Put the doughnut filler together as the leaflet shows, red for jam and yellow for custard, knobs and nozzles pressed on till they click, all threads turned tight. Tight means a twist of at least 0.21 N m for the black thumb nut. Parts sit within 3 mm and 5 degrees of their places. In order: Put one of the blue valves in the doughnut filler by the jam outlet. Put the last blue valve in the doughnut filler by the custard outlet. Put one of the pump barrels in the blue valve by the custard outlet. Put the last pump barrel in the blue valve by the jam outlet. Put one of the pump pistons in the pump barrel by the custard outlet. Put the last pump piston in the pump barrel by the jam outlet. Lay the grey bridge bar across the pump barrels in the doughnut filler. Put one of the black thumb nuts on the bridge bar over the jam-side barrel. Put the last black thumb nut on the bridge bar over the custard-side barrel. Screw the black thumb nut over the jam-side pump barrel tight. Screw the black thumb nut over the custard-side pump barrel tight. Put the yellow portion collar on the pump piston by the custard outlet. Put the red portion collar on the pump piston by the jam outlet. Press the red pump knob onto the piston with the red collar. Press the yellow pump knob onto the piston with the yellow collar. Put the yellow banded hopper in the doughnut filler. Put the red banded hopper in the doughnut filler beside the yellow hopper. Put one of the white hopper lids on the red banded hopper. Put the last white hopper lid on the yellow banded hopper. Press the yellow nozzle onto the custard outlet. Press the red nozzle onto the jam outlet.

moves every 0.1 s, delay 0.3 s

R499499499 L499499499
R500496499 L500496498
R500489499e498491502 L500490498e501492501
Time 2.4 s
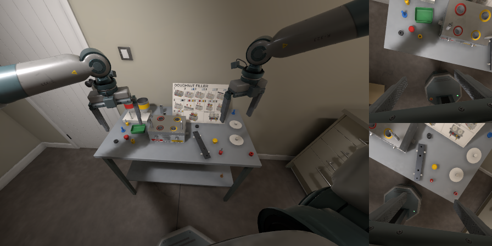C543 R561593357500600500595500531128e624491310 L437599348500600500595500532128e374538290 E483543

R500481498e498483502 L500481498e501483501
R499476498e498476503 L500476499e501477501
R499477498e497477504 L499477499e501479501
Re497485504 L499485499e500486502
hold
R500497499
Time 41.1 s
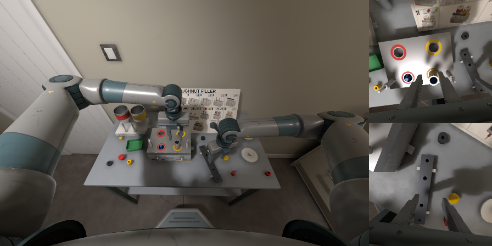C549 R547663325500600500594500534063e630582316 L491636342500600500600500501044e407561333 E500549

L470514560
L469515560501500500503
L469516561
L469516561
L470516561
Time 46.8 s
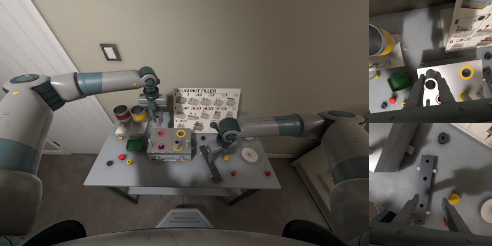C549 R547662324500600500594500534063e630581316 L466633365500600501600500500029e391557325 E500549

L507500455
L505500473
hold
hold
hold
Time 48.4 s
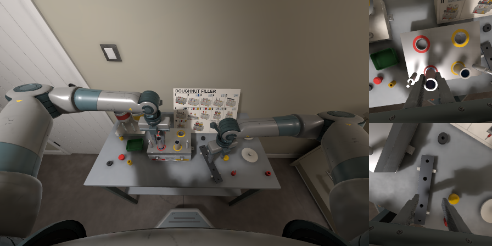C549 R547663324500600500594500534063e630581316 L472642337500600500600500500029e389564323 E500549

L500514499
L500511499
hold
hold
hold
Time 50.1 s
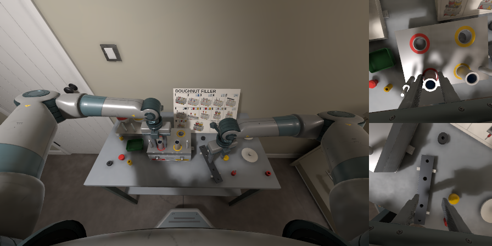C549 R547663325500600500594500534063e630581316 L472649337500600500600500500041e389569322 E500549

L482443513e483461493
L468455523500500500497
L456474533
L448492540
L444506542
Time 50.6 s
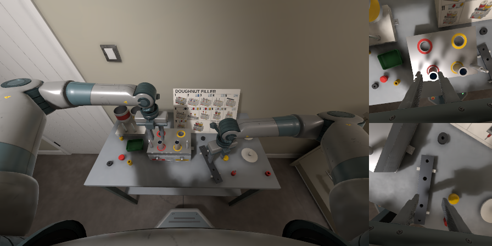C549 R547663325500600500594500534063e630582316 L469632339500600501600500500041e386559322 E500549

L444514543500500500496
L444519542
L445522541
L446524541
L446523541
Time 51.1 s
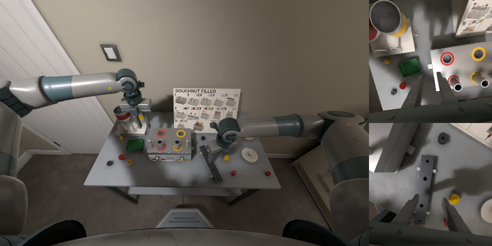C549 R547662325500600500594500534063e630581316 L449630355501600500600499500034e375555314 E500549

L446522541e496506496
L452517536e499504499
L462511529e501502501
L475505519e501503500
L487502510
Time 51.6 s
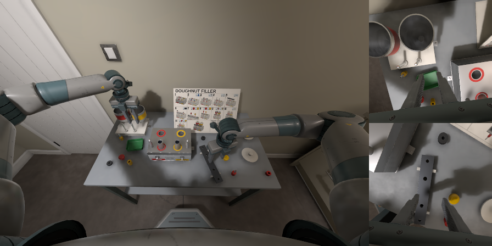C549 R547662325500600500594500534063e630581316 L427639371501600499600499500034e370559308 E500549

hold
hold
hold
hold
hold
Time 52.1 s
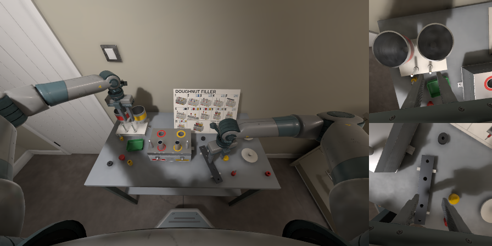C549 R547663325500600500594500534063e630582316 L418643377501600500600499500034e370561308 E500549

hold
L501498499
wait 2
L501504499
L501511499
L500522498500499500500
L500531499
L500536499
L500538499
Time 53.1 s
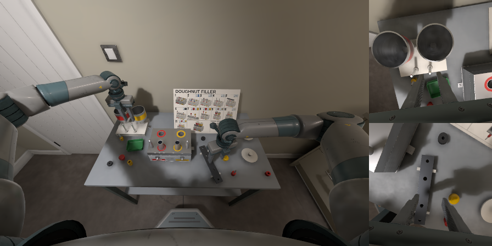C549 R547663325500600500594500534063e630582316 L419644377500600500600500500034e370562308 E500549

L500534499
L500530499
L501521499
L501514498
L500507499
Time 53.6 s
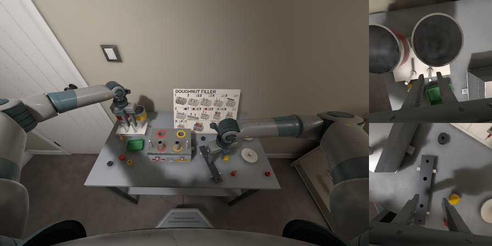C549 R547663324500600500594500534063e630582316 L418657377500600500600500501034e372568309 E500549

hold
hold
hold
L500499499500500500466
hold
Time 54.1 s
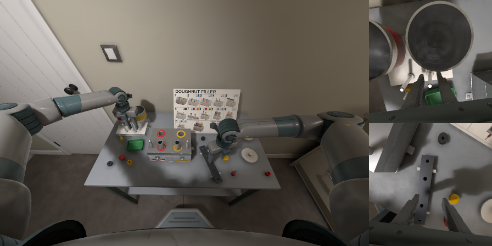C549 R547663324500600500594500534063e630582316 L418663377500600500600500501034e373572309 E500549

hold
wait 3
L501491499
L501482498
L504470497
L508461494
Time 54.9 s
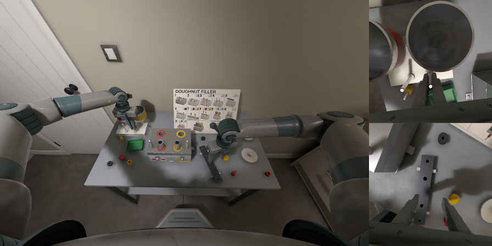C549 R547663325500600500594500534063e630582316 L418664377500600500600500501009e373572309 E500549

L520455488
L532452482500500500500
L544455476e506478509
L550458472
L554462469
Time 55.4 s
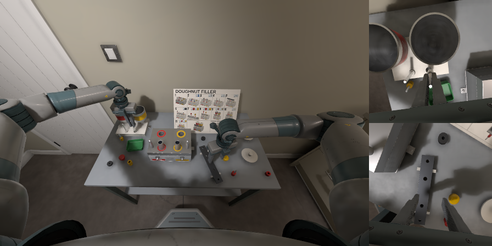C549 R547663324500600500594500534063e630582315 L420653376500600500600500501009e371567308 E500549

L555465468
L556468467
L557471467
L558472467
L559474467
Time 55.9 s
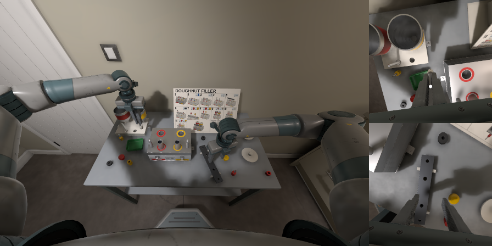C549 R547662324500600500594500534063e630581316 L439636366500600501600500501009e374558312 E500549

L559475466
L559476466e540486525
L559478466
L559480466
L559483466
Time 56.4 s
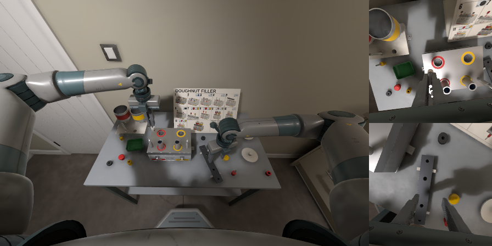C549 R547662325500600500594500534063e630581316 L462625354500600501600500501009e384554321 E500549

L557487467
L546494473
L533499480
L518502488
hold
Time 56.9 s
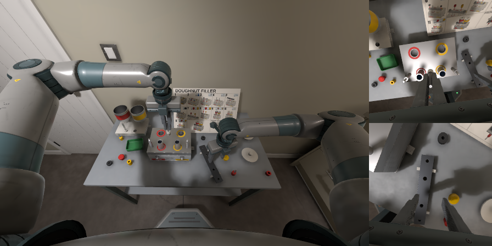C549 R547662325500600500594500534063e630581316 L486618342500600500600500501009e402549331 E500549

L502500497
hold
hold
hold
hold
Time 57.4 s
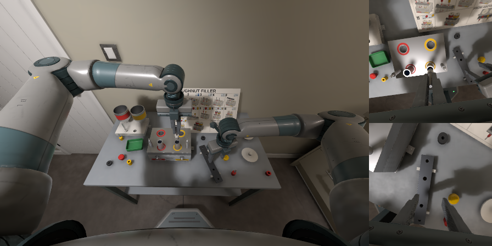C549 R547662325500600500594500534063e630581316 L495618337500600500600500501009e410549334 E500549

L499500499
L498500499
hold
hold
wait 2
L499506499
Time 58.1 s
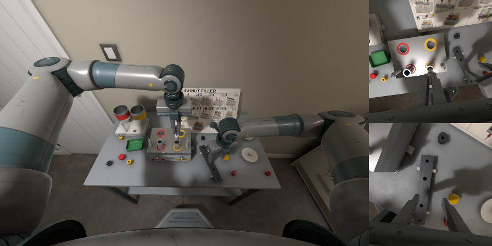C549 R547662325500600500594500534063e630581316 L494618337500600500600500501009e410549334 E500549

L499513498
L499519498
L499519499
L499516499
L499514499
L499514499
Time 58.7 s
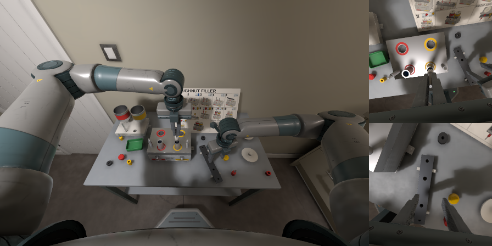C549 R547662325500600500594500534063e630581316 L494622337500600500600500501009e410551334 E500549

L500517499
L500520499
L500525499
L499525499e500513499
L499522499
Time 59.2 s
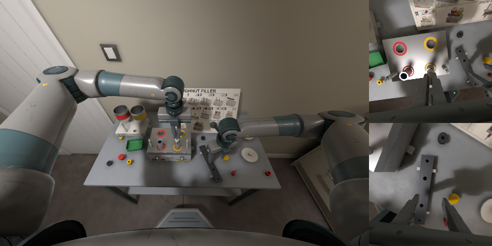C549 R547662325500600500594500534063e630581316 L494628337500600500600500501009e410555334 E500549

L499518499
L499516499
hold
L499510499
hold
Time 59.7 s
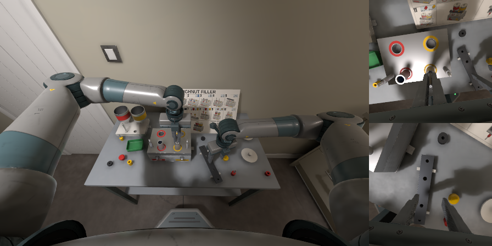C549 R547664325500600500594500534063e630582316 L494636337500600500600500501009e410560334 E500549

hold
L499507499
L499505499
L499502499
L499500499500500500515
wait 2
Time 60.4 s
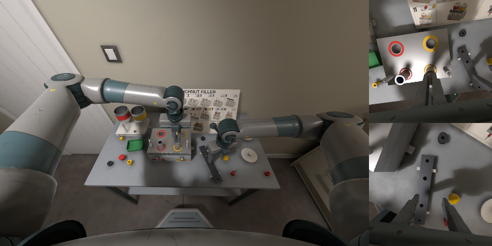C549 R547664325500600500594500534063e630582316 L494636337500600500600500501009e410561334 E500549

hold
hold
hold
hold
L500491499
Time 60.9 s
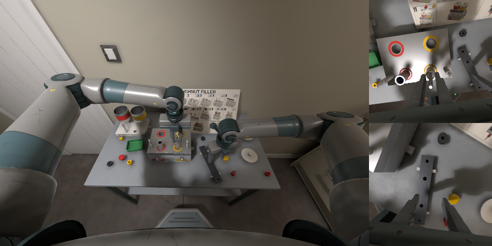C549 R547663324500600500594500534063e630582315 L494637337500600500600500501024e410561333 E500549

L500482499
L499465499
L496454500
L482458507
L466473514
L451491521
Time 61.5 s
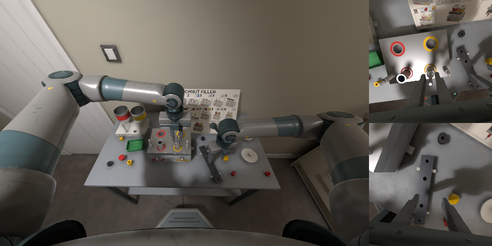C549 R547664324500600500594500534063e630582315 L494632337500600500600500501024e410558334 E500549

L441504525500500500503
L438511527
L437515528
L437517528
L437518528500500501504e459508473
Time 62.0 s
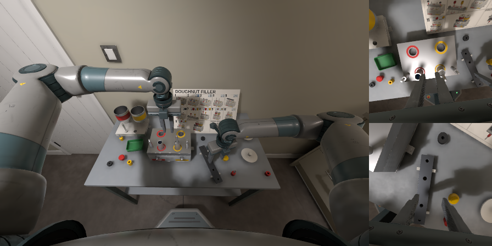C549 R547664325500600500594500534063e630582316 L482622343500600500600500501027e398552329 E500549

L438518527e465506475
L438519527
L438518528
L438518527501500500503
L438518527
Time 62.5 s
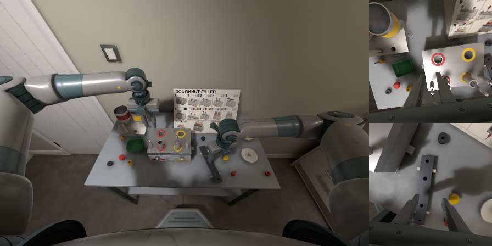C549 R547663325500600500594500534063e630582316 L457629354500600500600500500031e380556318 E500549

L438517527
L438516528
L438515528
L438513528e490503489
L441511526
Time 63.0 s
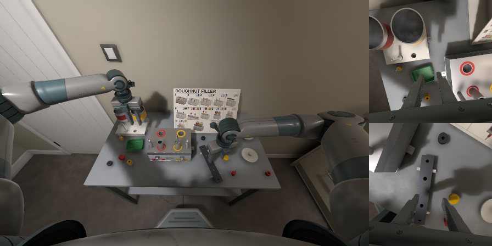C549 R547663325500600500594500534063e630581316 L432636364500600500600500500034e369558308 E500549

L451507521
L464504515
L480501509
L491499504
hold
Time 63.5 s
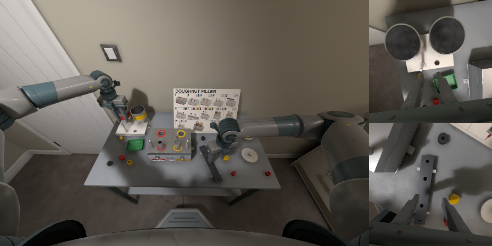C549 R547663325500600500594500534063e631582316 L409641375501600500600499500034e365560303 E500549

hold
hold
hold
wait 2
L502499499
hold
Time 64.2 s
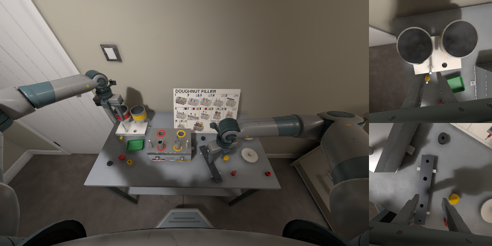C549 R547663325500600500594500534063e630582316 L403642377500600500600500500034e365560302 E500549

hold
L501504499
L500511498
L500522498
L500531498
L500536499
L500538499
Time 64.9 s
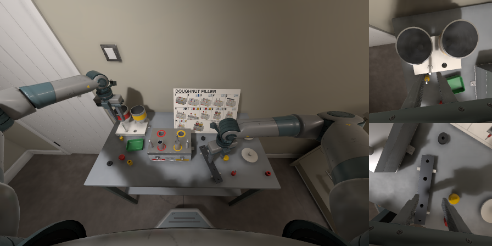C549 R547663325500600500594500534063e630582316 L403643377500600500600500500034e365561302 E500549

L500534499500500500500
L500530499
L500522499
L501514499
L501507499
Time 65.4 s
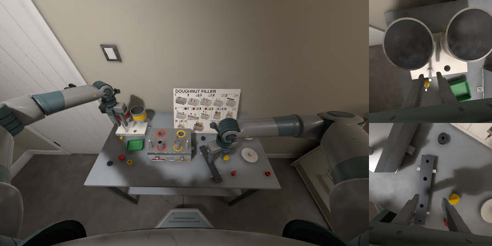C549 R547663325500600500594500534063e630582316 L403657377500600500600500500034e366567303 E500549

hold
hold
hold
L500499499500500500466
hold
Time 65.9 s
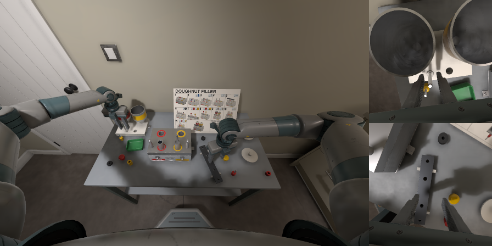C549 R547663325500600500594500534063e630582316 L403663377500600500600500500034e367570304 E500549

hold
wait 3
L501491499
L502483498
L506473496
L512466492
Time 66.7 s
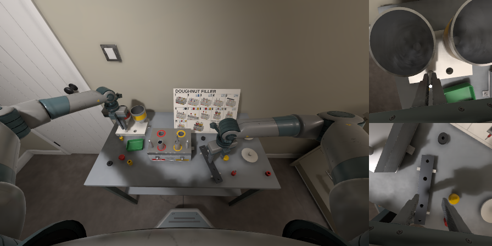C549 R547663325500600500594500534063e630582316 L403663377500600500600500500009e367570304 E500549

L523459486e496480499
L533454479
L540452475
L543453472
L545454471
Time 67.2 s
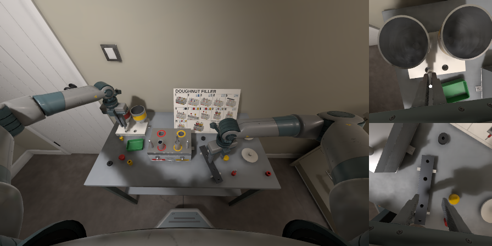C549 R547663324500600500594500534063e631582316 L406654376500600500600500500009e366566303 E500549

L546456471
L548457470
L549458470
Re500501500 L550461468e516481516
L551463468
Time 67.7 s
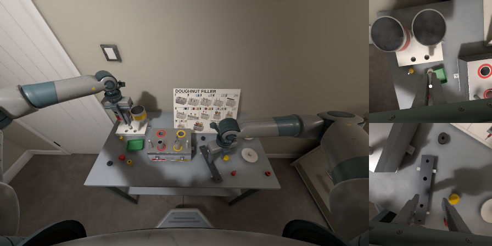C549 R547663325500600500594500534063e630582316 L423636366500600500600500500009e365558303 E500549

L553467467
L554471466
L555477465
L556483464
L555493464e536494527
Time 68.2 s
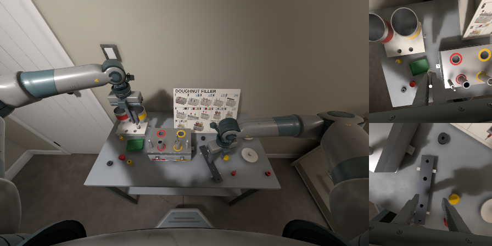C549 R547663325500600500594500534063e630582316 L442621354500600500600500500009e370551309 E500549

L553503466e538499527
L542510473
L530512480
L517509488
hold
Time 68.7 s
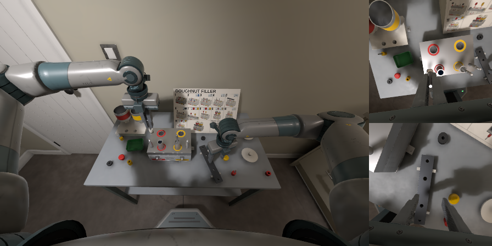C549 R547663325500600500594500534063e630582316 L464615341500600500600500500009e383547319 E500549

L502501497500500500500
hold
hold
hold
hold
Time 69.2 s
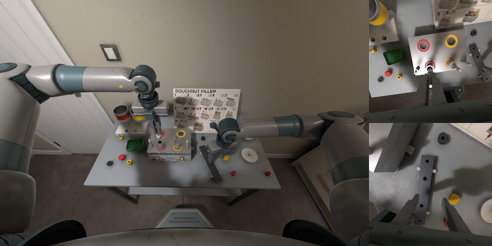C549 R547663325500600500594500534063e630582316 L472619337500600500600500500009e389549323 E500549

hold
L499499499
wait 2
L499506499
L499513499
L499519499
L499520499
L499517499
L500514499
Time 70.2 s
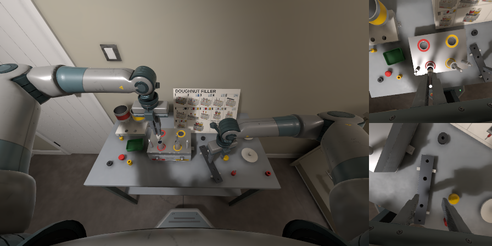C549 R547663325500600500594500534063e630582316 L472620337500600500600500500009e388550323 E500549

L500514499
L500516499
L500520499
L500525499
L500526499
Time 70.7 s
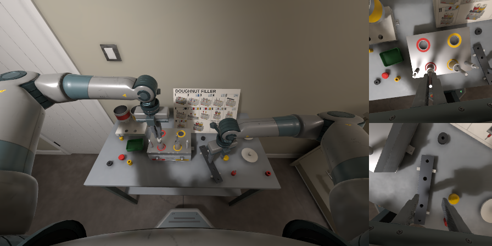C549 R547663325500600500594500534063e630582316 L472627337500600500600500500009e388554323 E500549

L499522499
L499519499
L499516499
L500513499
hold
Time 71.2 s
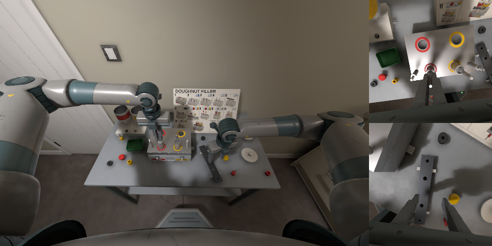C549 R547663325500600500594500534063e630582316 L472634337500600500600500500009e389559324 E500549

hold
hold
L499507499
L499505499
L499502499e500498500
L499500499500500500515
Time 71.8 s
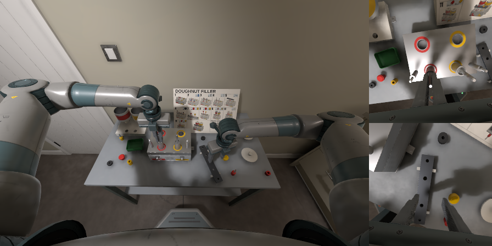C549 R547663325500600500594500534063e630582316 L472636337500600500600500500009e389560324 E500549

hold
L500498499
hold
hold
hold
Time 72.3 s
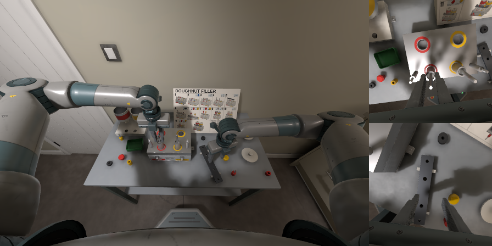C549 R547663325500600500594500534063e630582315 L472636337500600499600500501024e389559323 E500549

hold
R495497499 L500492499
R489495499 L500482499
R483497499 L500464499
R480500499 L496452498
R484502499 L480456496
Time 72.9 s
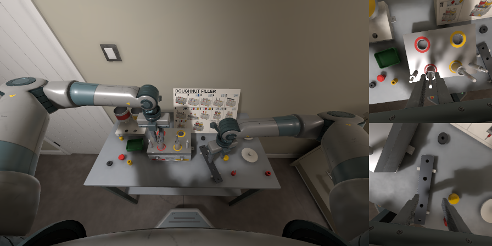C549 R547663325500600500594500534063e630582316 L472635337500600499600500500024e389559323 E500549

L462470492500500500505
L447492489
L439509487500500500506e447504458
L436522486
L437529487500500500506
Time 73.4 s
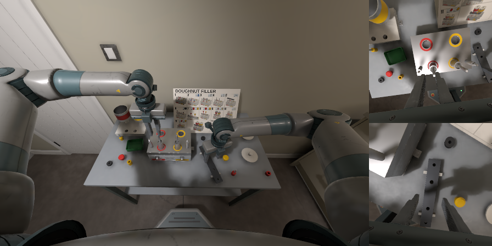C549 R541662324500600500594500534063e624583319 L467621336500600500600500500029e384551320 E500549

L438532487
L439534487500500500506
L440535487
L441536487500500501505e466511449
L441538488
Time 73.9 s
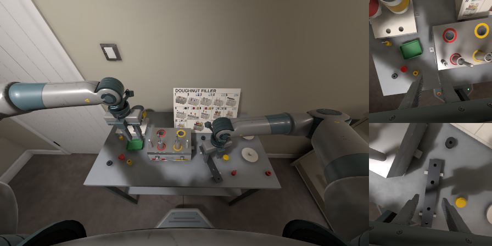C549 R541662324500600500594500534063e625583320 L443627331501600500600499500041e364554302 E500549

L442539488
L443540488
L444541488
L447542488
L451542490
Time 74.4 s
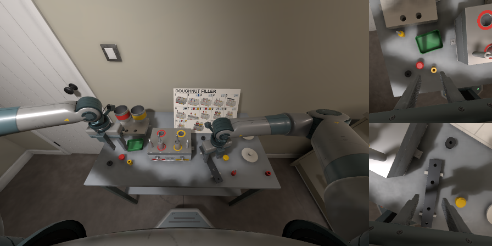C549 R541662325500600500594500534063e625583320 L420643326500600499600500500052e350560281 E500549

L462536492
R501500500 L474528494
L486516496
hold
L499502499
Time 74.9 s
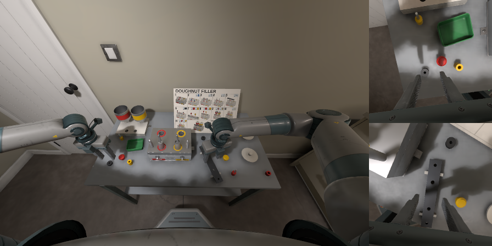C549 R541662325500600500594500534063e625583320 L400660322500600499600500500052e344563265 E500549

hold
hold
hold
hold
hold
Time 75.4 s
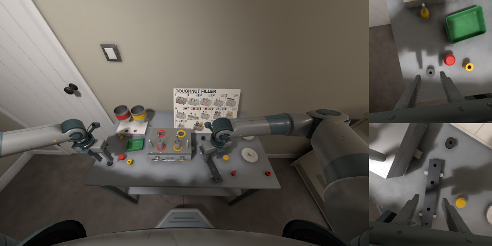C549 R541663325500600500594500534063e625583320 L396664321500600500600500500052e344564263 E500549

R502499499 L502498499
R503499499
L502498499
hold
R501500499
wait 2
R500507498
R500514498499499500500
R500524498
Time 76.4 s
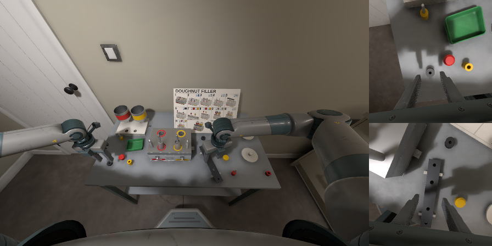C549 R541663325500600500594500534063e625583319 L396664321500600500600500500052e344564263 E500549

R501529498
R501525498
R501518499
R501509499
hold
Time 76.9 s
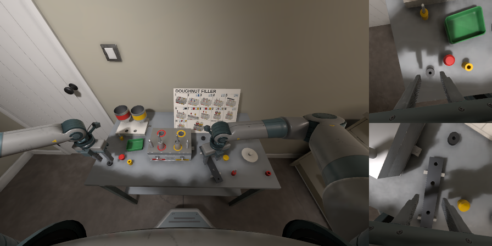C549 R541670324500600499594500534063e624587319 L396664321500600500600500500052e344564263 E500549

L501499499
hold
R501500499501500500460
R501500499501500500460
R501500499500500500460
R501499499500500500463
